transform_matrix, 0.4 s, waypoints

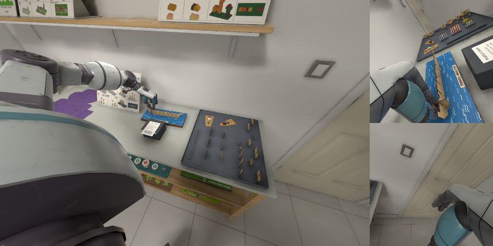R 648 -246 496, 0 0 -100, 100 0 0, 119, tips 21 -14 152, 30 130 154, 6 130 155. L 509 784 72, 5 -6 -100, -72 69 -8, 0, tips 21 -42 153, 25 -65 155, 8 -55 81. Base. Head 48 44. Camera 175 61 639, 49 53 -69, 74 -68 0
right matrix: -0.001 1.000 0.000 0.648 1.000 0.001 0.002 -0.246 0.002 0.000 -1.000 0.496; gripper: 0.119; thumb: 0.021 -0.014 0.152; index: 0.030 0.130 0.154; middle: 0.006 0.130 0.155
left matrix: -0.689 -0.723 0.052 0.509 -0.725 0.687 -0.056 0.784 0.004 -0.076 -0.997 0.072; gripper: 0.000; thumb: 0.021 -0.042 0.153; index: 0.025 -0.065 0.155; middle: 0.008 -0.055 0.081
base: 0.000 0.000 0.000
head: 0.829 0.767

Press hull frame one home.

left matrix: -0.689 -0.723 0.053 0.509 -0.725 0.687 -0.056 0.784 0.004 -0.077 -0.997 0.072; gripper: 0.017; thumb: 0.022 -0.032 0.153; index: 0.023 -0.083 0.155; middle: 0.008 -0.055 0.089
